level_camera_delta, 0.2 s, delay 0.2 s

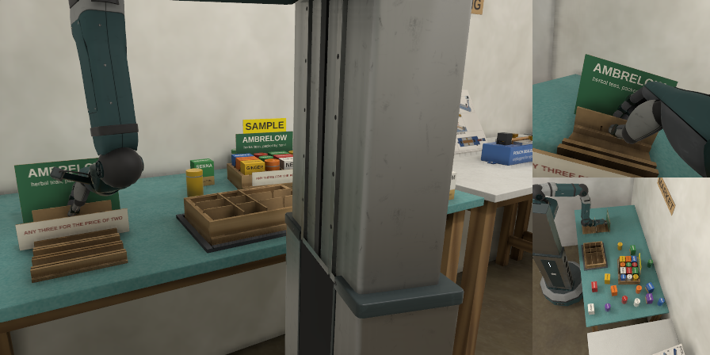R -419 271 796, -57 81 16, -27 -36 90, 12, tips 15 33 124, 21 60 125, 4 61 125. Base. Camera 322, 0 25 97, 100 0 0

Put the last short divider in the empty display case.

R501500501500500500493t500505499i501498500m500497499 B500500500
